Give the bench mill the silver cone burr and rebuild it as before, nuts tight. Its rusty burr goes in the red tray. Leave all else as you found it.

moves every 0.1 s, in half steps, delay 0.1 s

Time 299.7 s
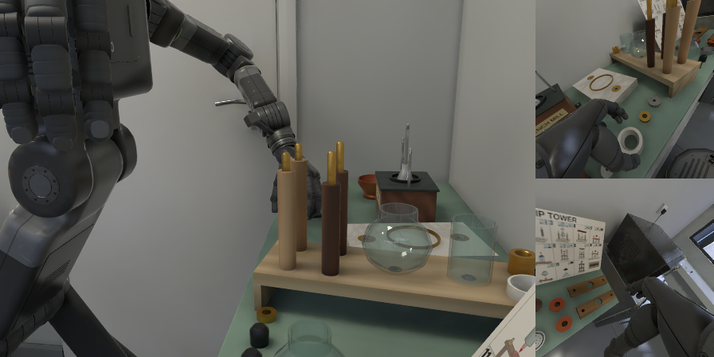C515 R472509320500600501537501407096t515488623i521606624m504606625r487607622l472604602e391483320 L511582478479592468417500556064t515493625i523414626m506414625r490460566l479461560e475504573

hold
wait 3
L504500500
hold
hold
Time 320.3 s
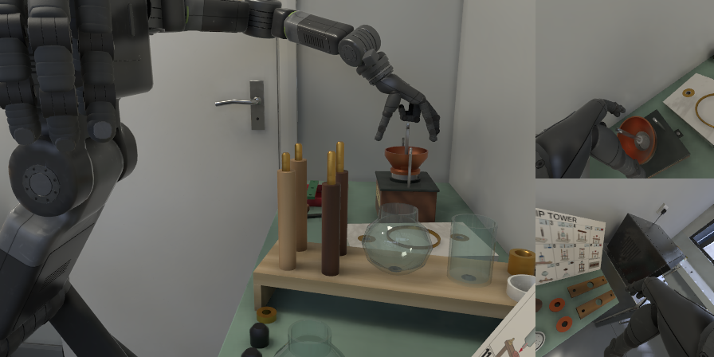C515 R472509320500600501537501407096t515488623i521606624m504606625r487607622l472604602e391483320 L575543501500600498401501515096t515511623i524396625m506395626r490460566l478461559e496477560

L490402507t500488501i500514501m500511500
L466442527t500487501i500511500m500511500
L439490549500500500500i500510500m500511500
L420528565i500510500m500512500
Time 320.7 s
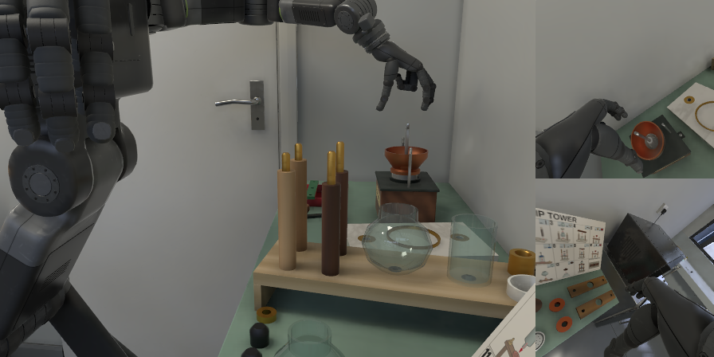C515 R472509319500600501537501407096t515488623i521606624m504606625r487607622l472604602e391483320 L570531505500600499401501515072t515497626i524412626m506408626r490460566l478461559e490472566

L416540566499502498500t500498498i500511500m500512500
L416544566t500493499i500511500m500512500
L415546564t500491500i500511500m500512500
L417544564t500489500i500506500m500511500
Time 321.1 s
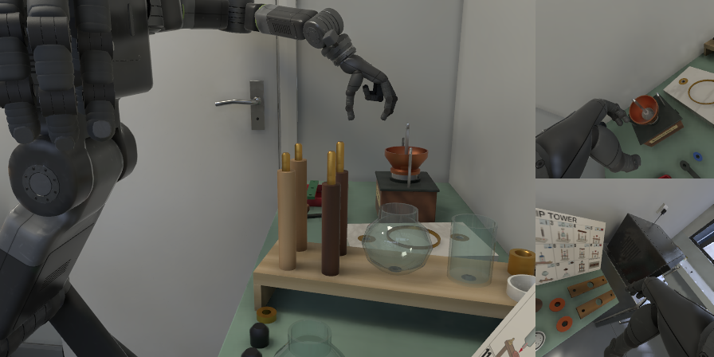C515 R472509320500600501537501407096t515488623i521606624m504606625r487607622l472604602e391483320 L554539517502600498401502516052t515491625i524425626m506423626r490460566l478461559e475476578

L419546563502500499500t500489500i500505500m500506500
L419548563502502499500t500490500m500503500
L422552559t500499499i500503499m500502499
L427562557t500495499i499504499m500505499r500500498l500500499
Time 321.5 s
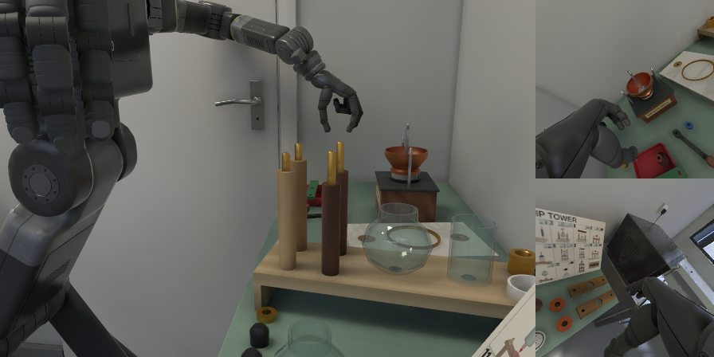C515 R472509320500600501537501407096t515488623i521606624m504606625r487607622l472604602e391483320 L538548529502600499402503517035t515480625i524430626m506429625r490460566l478461559e458479586

L437574550500500500500t500497500i500499500m501500500r500499500l501500500
L450590539t500493500i500501500m500502500
L465600528500502500500t500500501i500498500m500498500r500500501l500500501
L481602516500502500500t499500500i500499500
